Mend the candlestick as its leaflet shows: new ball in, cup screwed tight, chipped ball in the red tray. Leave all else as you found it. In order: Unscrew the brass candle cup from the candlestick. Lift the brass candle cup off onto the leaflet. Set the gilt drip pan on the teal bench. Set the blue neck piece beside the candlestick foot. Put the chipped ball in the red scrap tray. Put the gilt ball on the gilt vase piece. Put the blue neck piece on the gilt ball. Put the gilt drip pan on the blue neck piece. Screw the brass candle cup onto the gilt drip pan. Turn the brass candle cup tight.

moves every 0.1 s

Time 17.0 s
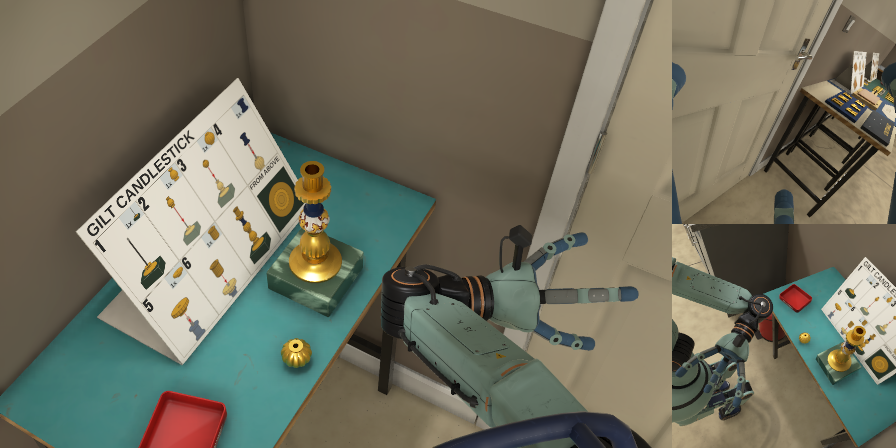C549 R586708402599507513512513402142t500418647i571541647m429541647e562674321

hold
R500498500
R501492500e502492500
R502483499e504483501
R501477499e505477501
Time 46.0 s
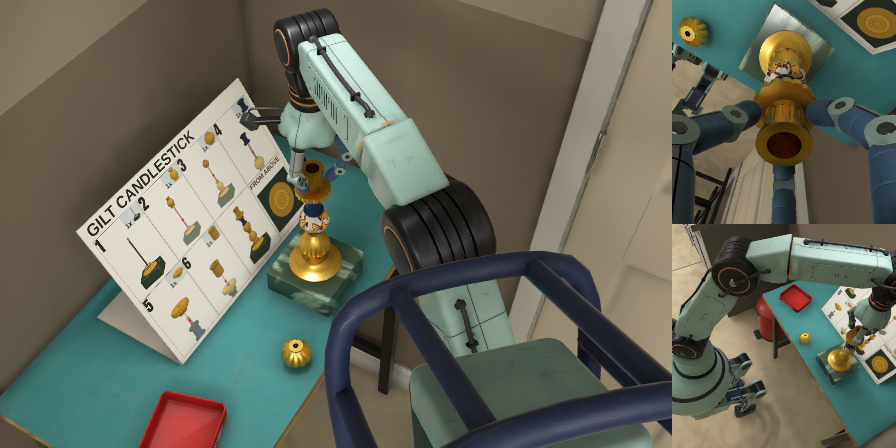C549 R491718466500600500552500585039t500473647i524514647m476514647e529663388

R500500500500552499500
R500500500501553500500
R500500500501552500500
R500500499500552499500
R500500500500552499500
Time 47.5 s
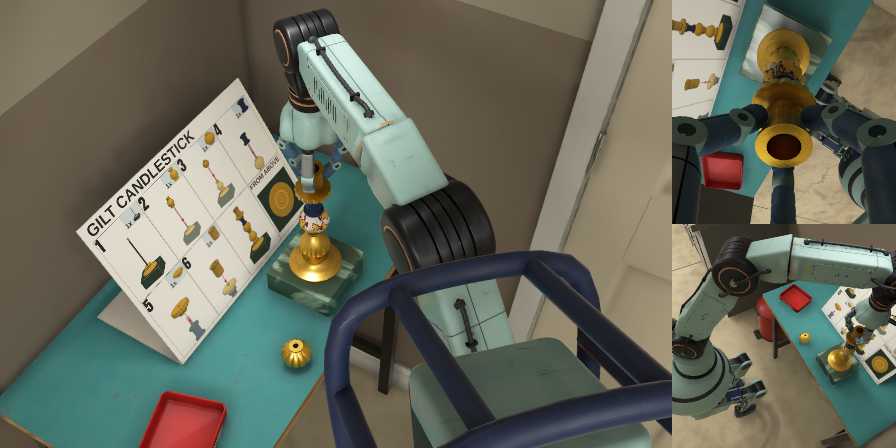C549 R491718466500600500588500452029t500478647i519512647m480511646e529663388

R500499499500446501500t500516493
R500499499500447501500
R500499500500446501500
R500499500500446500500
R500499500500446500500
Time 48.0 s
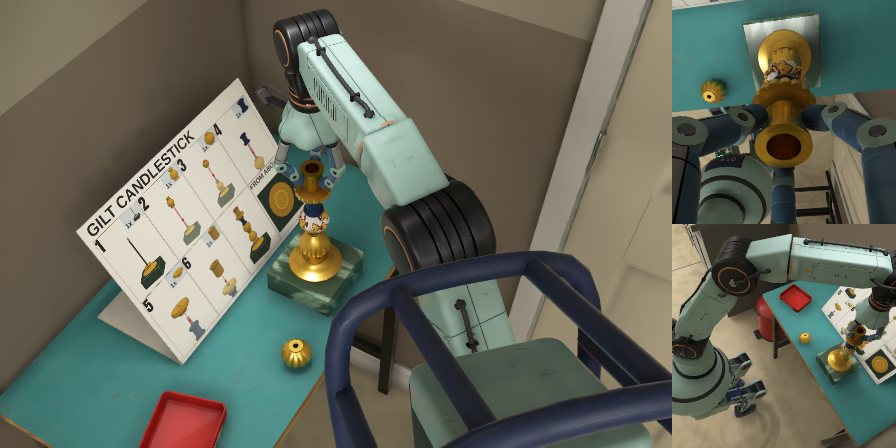C549 R491718466500600500587500549029t500478647i519512646m480511646e529663387

R500499499500446501500
R501499500499447501500
R500499500500447500500i483487490
R500499500500446500500
R500499500500446501500
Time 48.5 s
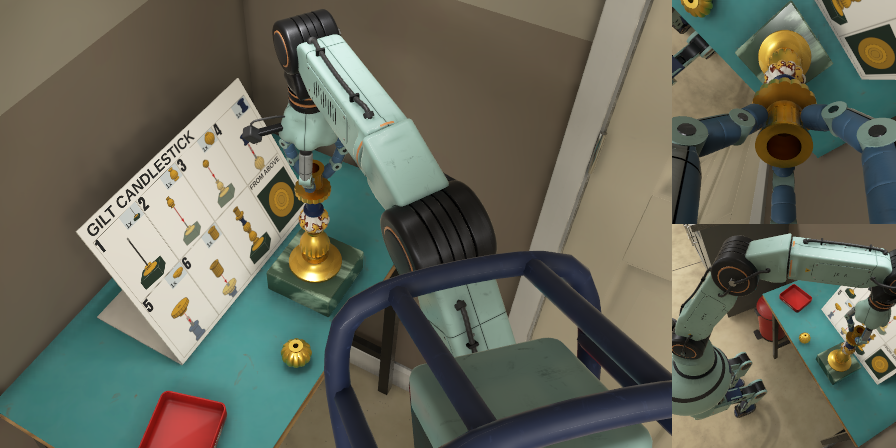C549 R491718466500600500504500600029t500478647i519512647m481511646e529663387

R500499500499446501500
R500499499500447500500
R500499500500446500500
R500499500500446500500
R500499500499447500500
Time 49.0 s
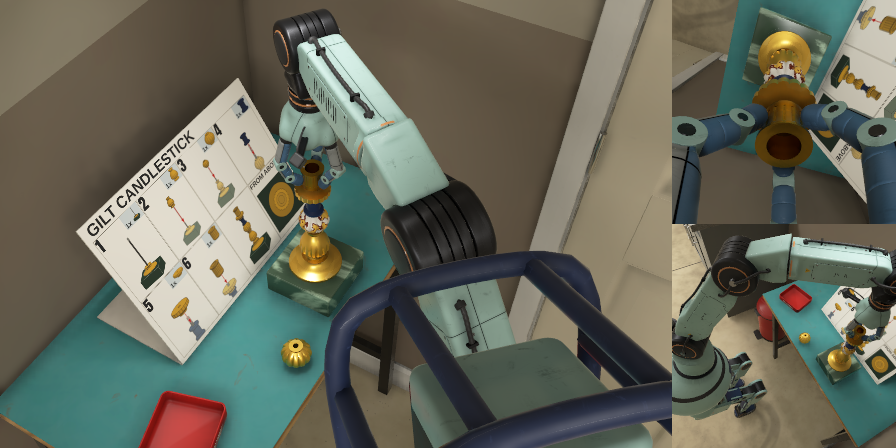C549 R491718466500600500417500556029t500478647i519512647m481511646e529663387

R500499499499447500500
R500499499500446501500
R500499499500447501500
R500499500500446500500i483486490m519491490
R500499500500446500500
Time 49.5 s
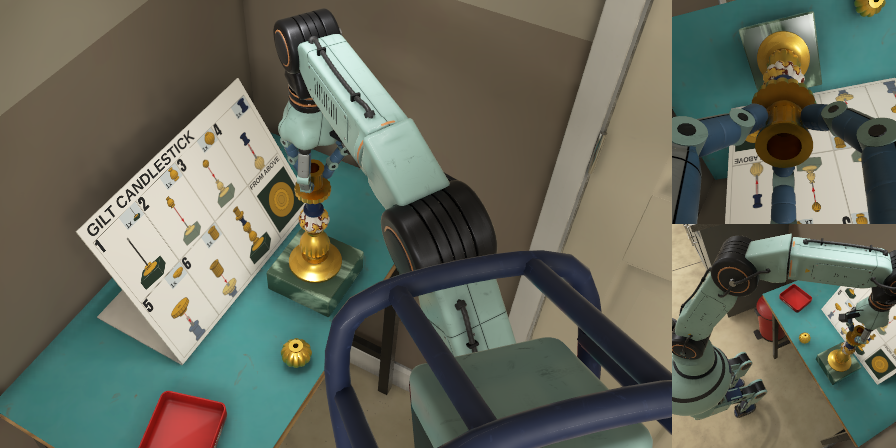C549 R491718466500600500409500459028t500478647i519512647m481511646e529663387

R500499499500447500500
R500499499499447500500
R500499499499446500500
R501499500500446501500
R501499499500450501500
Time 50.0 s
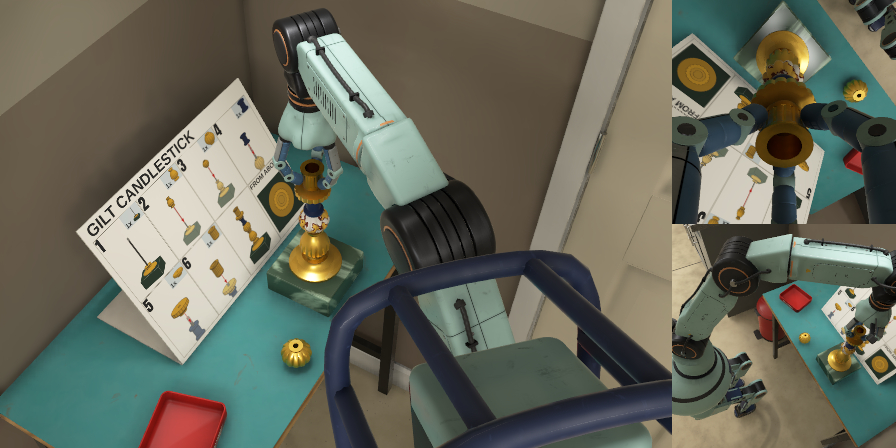C549 R491718466500600500486500401028t500478647i519511647m481511646e529663387

R500499499500469500500
R500499500500489500500
R501499500500498500500
hold
Rt500512495i486489493m514493493
Rt500504498i495496498m505497498
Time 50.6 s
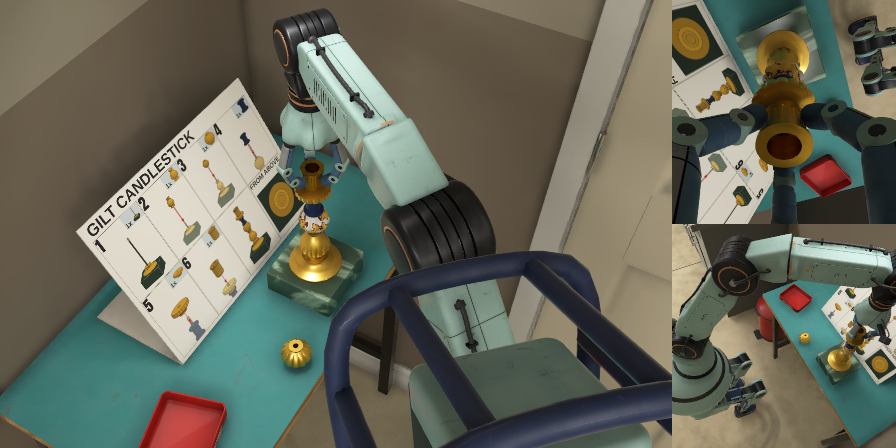C549 R491718466500600500514500401029t500477647i520511647m481511646e529663387

R501499500500501500500t500499500i501500500m499500500
Rt500497500i503502500m498502500
R500499500500502500500t500496500i504502500m497502500
R500500500500507500500
R500500500500516500500
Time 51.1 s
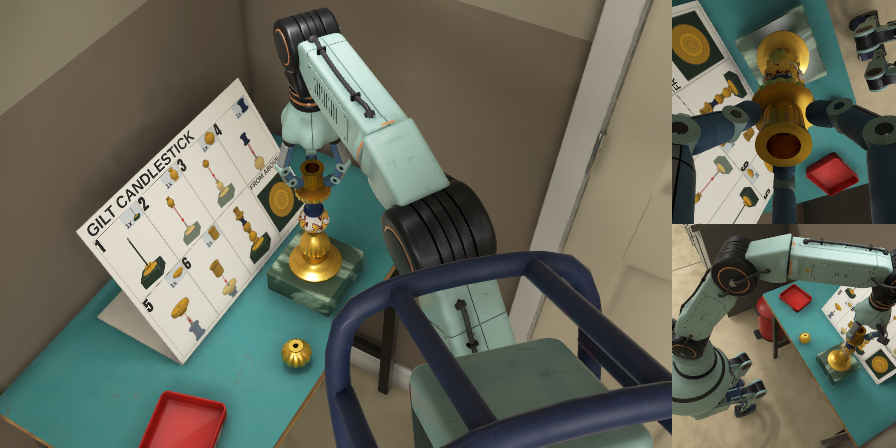C549 R491717466500600500505500400038t500473647i524513647m477513646e529663387

R500500500500532500500
R500500499500545500500
R500500499500551499500m499500500
R500500500500551499500
R500501501500552500500
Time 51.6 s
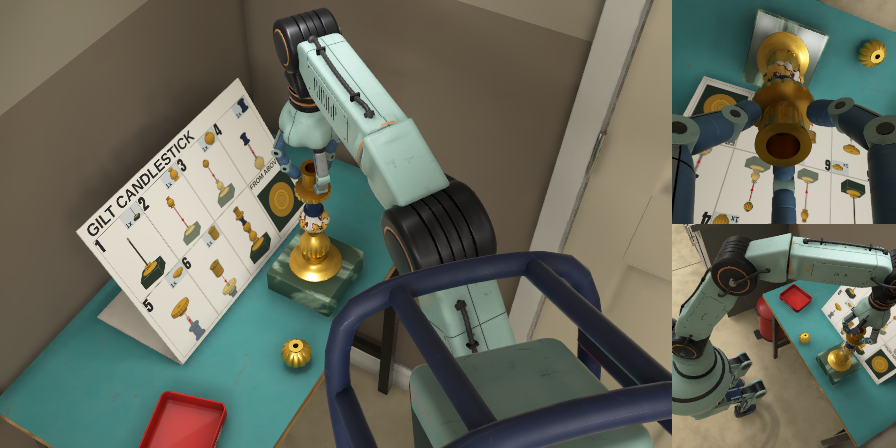C549 R491717465500600500427500431039t500472647i524514647m476514646e529663387

R500500500500552500500
R500500500500553500500
R500500500500552499500
R500500500500552499500
R499500500500552500500
